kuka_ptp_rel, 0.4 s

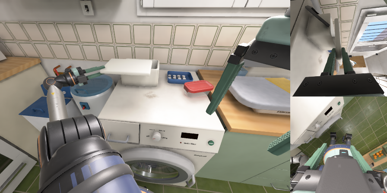R joints 142 2 -90 81 141 -98 83, 279 55 295, 0 0 -100, 0 -100 0, 80. L joints -21 32 91 98 -75 77 39, 250 638 173, 100 1 0, 0 0 100, 19. Torso joints 270. Camera 93 67 440, 47 60 -64, 79 -62 0

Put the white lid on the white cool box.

L: PTP_REL {A1 5.12, A2 9.02, A3 -9.93, A4 -12.45, A5 -2.19, A6 -5.45, A7 -4.85}
L: GRIP(0.0)
